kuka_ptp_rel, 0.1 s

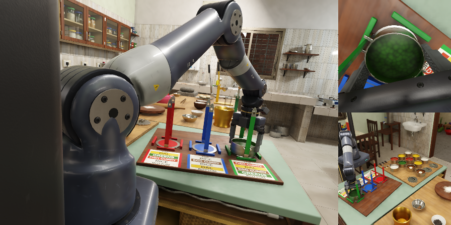R joints 42 65 48 0 68 2, 519 -407 51, -1 1 -100, -70 -72 0, 95. Torso joints 497. Base. Camera -231 -127 316, 98 3 -22, 5 -99 9

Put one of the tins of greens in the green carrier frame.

GRIP(110.0)
